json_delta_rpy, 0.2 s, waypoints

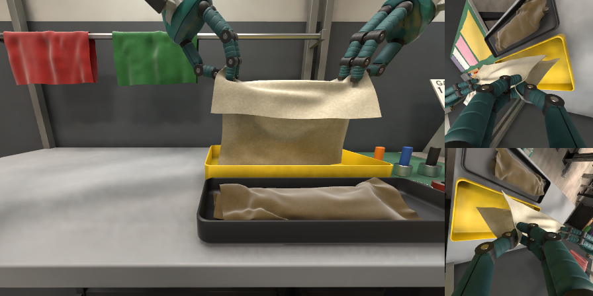R 490 -229 201, 1 61 -79, -45 71 54, 0, tips 0 -3 146, 12 4 147, -12 4 147. L 490 -10 203, 1 -62 -79, 47 70 -54, 0, tips 0 5 145, 12 -3 146, -12 -4 147. Base. Head 0 13. Camera 193 0 135, 98 0 -22, 0 -100 0

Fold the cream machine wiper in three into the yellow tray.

{"right": {"position": {"x": 20.0, "y": 0.0, "z": -40.0}, "rotation": {"roll": -0.5, "pitch": -6.9, "yaw": 0.1}, "thumb": {"thumb_x": 0.0, "thumb_y": 19.4, "thumb_z": -11.2}, "index": {"index_x": 0.0, "index_y": -16.3, "index_z": -8.6}, "middle": {"middle_x": 0.0, "middle_y": -16.0, "middle_z": -8.1}}, "left": {"position": {"x": 20.0, "y": 0.0, "z": -40.0}, "rotation": {"roll": 0.5, "pitch": -6.5, "yaw": -0.1}, "thumb": {"thumb_x": 0.0, "thumb_y": -18.9, "thumb_z": -10.9}, "index": {"index_x": 0.0, "index_y": 14.5, "index_z": -7.1}, "middle": {"middle_x": 0.0, "middle_y": 15.8, "middle_z": -8.4}}, "base": {"forward": -0.5, "left": 0.0, "turn_left": 0.0}, "head": {"pan": 0.0, "tilt": 0.1}}
